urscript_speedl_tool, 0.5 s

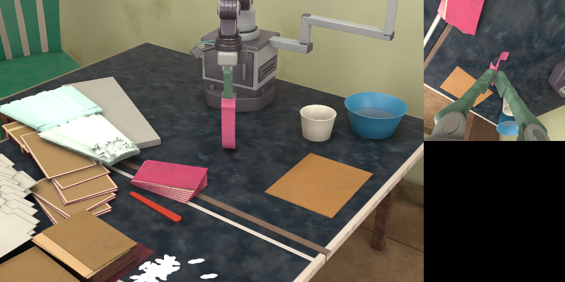R 37 623 1372, 0 100 -1, 11 1 99, 1. Camera 1333, 0 49 87, 100 1 0

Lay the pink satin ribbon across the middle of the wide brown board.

speedl(in_tool([-0.081, -0.021, -0.044, 0.00, 0.00, -0.70]), a=5)
rq_move(255)
